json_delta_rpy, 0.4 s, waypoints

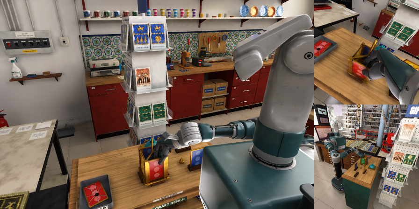R 443 161 928, -8 35 -93, 95 31 3, 3, tips 14 35 125, 24 54 125, 4 52 126, -10 43 55, -22 42 51. Base. Camera -198 266 1482, 91 -15 -40, -17 -99 -2

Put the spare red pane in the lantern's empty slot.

{"arm": {"position": {"x": 0.5, "y": -3.2, "z": 7.6}, "rotation": {"roll": 0.2, "pitch": 0.4, "yaw": 0.0}, "grip": 0.17, "thumb": {"thumb_x": -0.3, "thumb_y": -8.8, "thumb_z": -0.7}, "index": {"index_x": -0.2, "index_y": 10.5, "index_z": -0.2}, "middle": {"middle_x": -0.5, "middle_y": 11.5, "middle_z": -0.2}, "ring": {"ring_x": 0.0, "ring_y": -2.0, "ring_z": 3.0}, "little": {"little_x": 0.0, "little_y": -1.0, "little_z": 3.0}}}
